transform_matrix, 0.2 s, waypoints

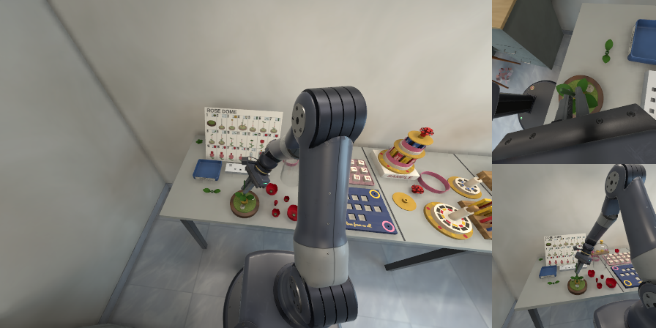R 402 203 141, -28 49 -83, 87 49 0, 9. Base. Head 6 50. Camera 18 161 779, 63 6 -77, 10 -100 0
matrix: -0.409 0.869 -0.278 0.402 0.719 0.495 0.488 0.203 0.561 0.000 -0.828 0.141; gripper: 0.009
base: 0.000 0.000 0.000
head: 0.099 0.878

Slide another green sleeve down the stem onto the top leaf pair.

matrix: -0.409 0.869 -0.278 0.402 0.720 0.494 0.488 0.204 0.561 0.000 -0.828 0.135; gripper: 0.007
